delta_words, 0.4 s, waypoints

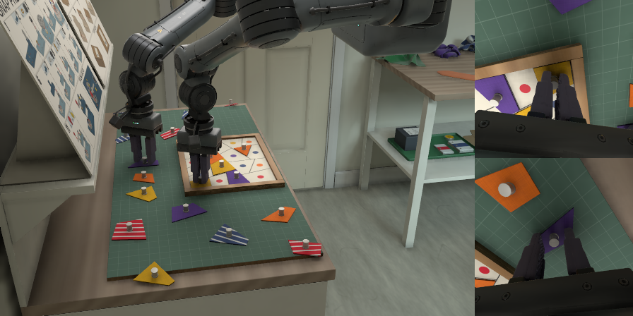R -249 620 1257, 0 100 0, -94 0 35, 30. L -93 611 1131, -1 100 0, -97 -1 23, 10. Base. Camera 1499, 0 44 90, 100 1 0

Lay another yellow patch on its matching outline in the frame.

R right 0 close 30 L near 1 open 11
